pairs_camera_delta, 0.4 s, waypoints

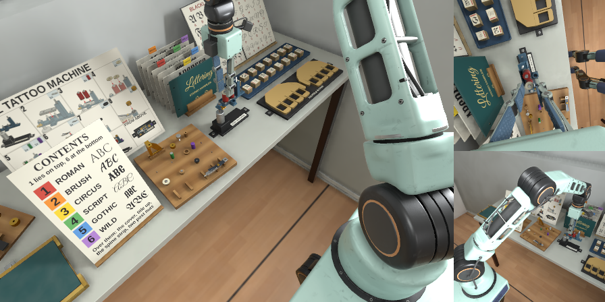R -6 -194 855, 5 65 76, 72 50 -48, 28. Base. Camera 682, -5 -65 -76

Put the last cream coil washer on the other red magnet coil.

position x=-27 y=+18 z=-35 rotation rx=+0.2 ry=+0.3 rz=+0.4 | base forward=+0 left=+0 turn_left=+0.0
